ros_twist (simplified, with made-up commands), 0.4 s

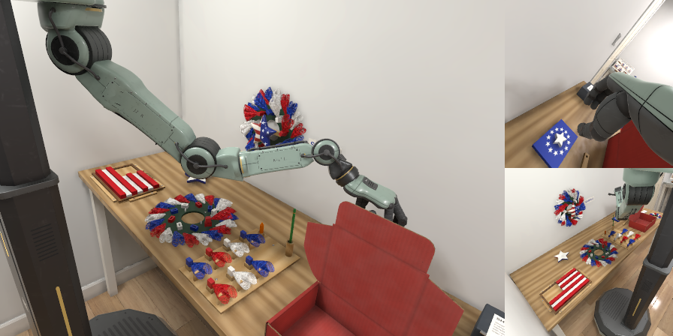R 526 -692 1001, 11 -23 -97, 19 -95 25, 45, tips 19 24 149, 30 88 150, 8 88 150, -13 48 79. Camera -251 -872 1479, 70 59 -41, 66 -75 6

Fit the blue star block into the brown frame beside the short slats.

twist: {linear: {x: 0.000, y: -0.001, z: -0.083}, angular: {x: 0.00, y: 0.00, z: 0.00}}
gripper: {position: 0.045}
thumb: {thumb_x: 0.000, thumb_y: 0.000, thumb_z: 0.000}
index: {index_x: 0.000, index_y: 0.000, index_z: 0.000}
middle: {middle_x: 0.000, middle_y: 0.000, middle_z: 0.000}
ring: {ring_x: 0.000, ring_y: 0.000, ring_z: 0.000}
